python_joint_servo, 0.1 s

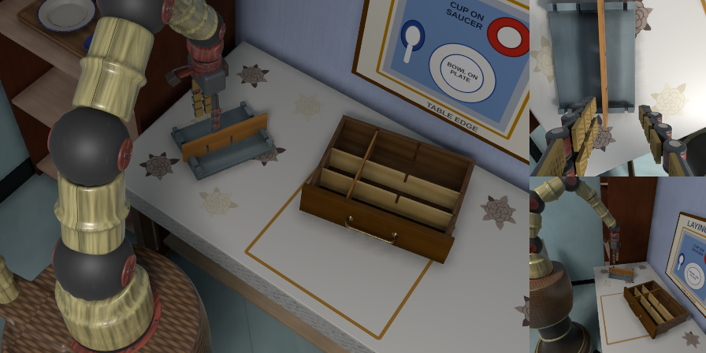R joints -12 19 35 89 0 38 45, 584 120 179, 0 -1 -100, -54 -84 1, 50. Torso joints 276. Base. Camera -355 -478 1471, 53 25 -81, 47 -88 3
arm.servo_j([-0.212, 0.325, 0.606, 1.546, -0.007, 0.665, 0.792])
arm.gripper.move(0.050)
torso.move(0.276)
base.move(0.000, 0.000, 0.000)

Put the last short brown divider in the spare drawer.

arm.servo_j([-0.223, 0.357, 0.632, 1.539, 0.003, 0.604, 0.806])
